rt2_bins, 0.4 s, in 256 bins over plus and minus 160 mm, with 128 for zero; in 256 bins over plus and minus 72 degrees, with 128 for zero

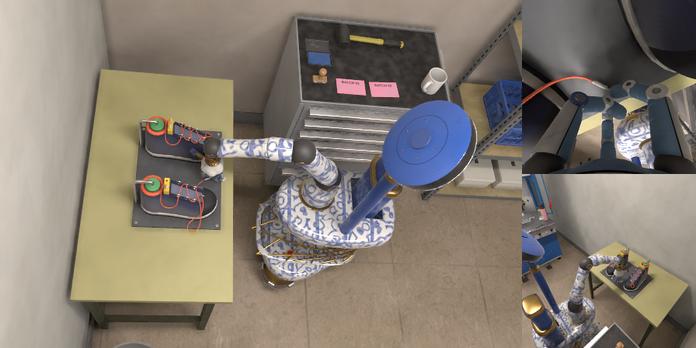R 520 3 27, -6 -3 -100, -87 -49 6, 11, tips 0 16 113, 12 3 134, -11 3 134. Base. Camera 627 930 1962, -14 -44 -89, -99 -2 17

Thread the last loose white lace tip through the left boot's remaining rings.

0 131 130 136 131 126 181 222 128 113 136 128 129 127 128 129 127 128 128 128
